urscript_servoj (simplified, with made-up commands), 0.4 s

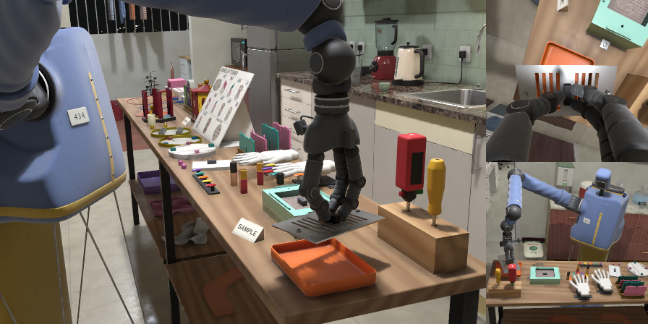R joints 125 37 -128 90 -74 27 85, 840 -336 966, -1 1 -100, 61 79 0, 9, tips 0 -15 176, 15 15 178, -15 17 178. Torso joints 552. Base. Camera 950 -1260 1300, -27 93 -25, 96 27 -4
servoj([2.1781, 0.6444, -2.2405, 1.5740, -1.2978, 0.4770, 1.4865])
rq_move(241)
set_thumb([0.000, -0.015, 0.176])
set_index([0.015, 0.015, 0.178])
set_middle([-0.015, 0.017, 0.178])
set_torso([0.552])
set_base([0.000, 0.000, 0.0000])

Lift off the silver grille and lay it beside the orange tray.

servoj([2.1407, 0.6805, -2.2646, 1.4845, -1.2970, 0.4566, 1.6592])
rq_move(255)
set_thumb([0.000, 0.000, 0.170])
set_index([0.015, 0.004, 0.174])
set_middle([-0.015, 0.005, 0.174])
set_torso([0.554])
set_base([0.000, 0.000, 0.0001])
